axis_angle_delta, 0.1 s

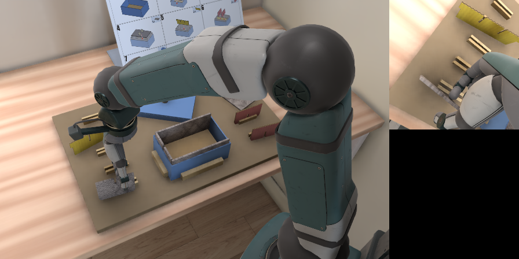R 449 25 67, -48 37 -80, 63 -49 -60, 13, tips 16 18 124, 19 50 107, 6 43 68. Base. Camera 117 355 777, 30 -57 -76, -85 -52 6

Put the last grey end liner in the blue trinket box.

position: 0.0 0.0 0.0; rotation: 0.68 -0.70 -0.22 0.1; gripper: 1.2; thumb: 0.0 0.3 0.0; index: 0.0 0.0 0.0; middle: 0.0 0.0 0.1
base: 0.0 0.0 0.0
